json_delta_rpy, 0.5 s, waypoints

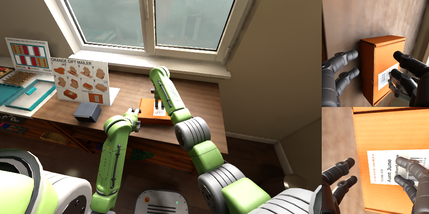R 641 57 98, 21 0 -98, -98 -1 -21, 70, tips 18 -43 147, 18 43 147, -18 43 147, -18 -43 147. L 477 180 127, 67 0 -74, 74 1 67, 60, tips 18 38 147, 18 -38 147, -18 -38 146, -18 38 147. Base. Head 5 51. Camera 109 8 705, 63 6 -78, 9 -100 0

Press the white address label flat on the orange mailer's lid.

{"right": {"position": {"x": -29.1, "y": -0.8, "z": 7.9}, "rotation": {"roll": -0.4, "pitch": 9.1, "yaw": 0.0}, "thumb": {"thumb_x": 0.0, "thumb_y": -0.2, "thumb_z": 0.0}, "index": {"index_x": 0.0, "index_y": 0.0, "index_z": 0.2}, "middle": {"middle_x": 0.0, "middle_y": -0.2, "middle_z": 0.2}, "ring": {"ring_x": 0.0, "ring_y": 0.3, "ring_z": 0.6}}, "left": {"position": {"x": -0.5, "y": 0.1, "z": 0.0}, "thumb": {"thumb_x": 0.0, "thumb_y": 0.2, "thumb_z": 0.0}, "index": {"index_x": 0.0, "index_y": -0.4, "index_z": 0.0}, "middle": {"middle_x": 0.0, "middle_y": -0.4, "middle_z": -0.2}, "ring": {"ring_x": 0.0, "ring_y": 0.4, "ring_z": 0.0}}, "head": {"pan": -0.1, "tilt": 0.0}}
